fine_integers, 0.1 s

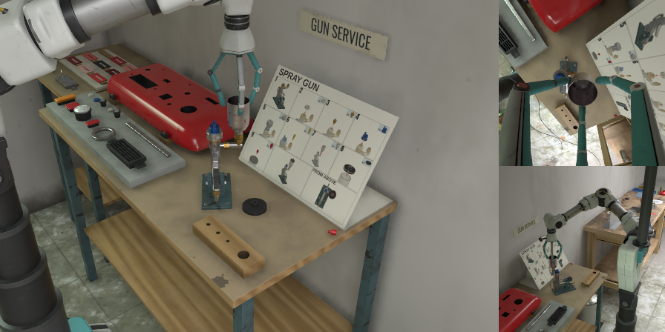R 592 -131 236, 0 0 -100, 51 -86 0, 64, tips 0 -38 199, 34 19 199, -33 20 199. Base. Camera -129 -1076 814, 53 65 -54, 78 -63 0
59193,-13137,23609,30283,8316,-75,6428,0,-3836,19872,3403,1925,19933,-3277,1955,19921,0,0,0

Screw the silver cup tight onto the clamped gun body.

59194,-13214,23595,25763,17950,-68,6675,0,-3945,19968,3469,1950,19937,-3431,2033,19921,-3,-10,-3
